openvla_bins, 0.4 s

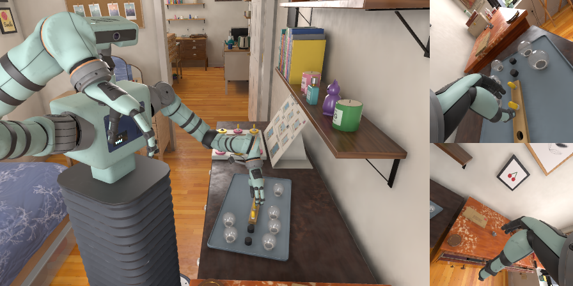R -149 1 512, 2 90 44, 88 19 -44, 81, tips 13 -10 103, 18 89 104, 3 90 105. L 150 208 1060, 2 90 43, -26 -41 87, 35, tips 13 -16 105, 18 -64 105, 4 -63 105. Base. Camera 713, -2 -90 -43

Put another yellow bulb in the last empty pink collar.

128 128 128 128 128 128 255 128 128 128 128 128 128 128 128 128 129 144 136 128 128 128 67 128 124 128 128 133 128 128 133 128 128 128 128
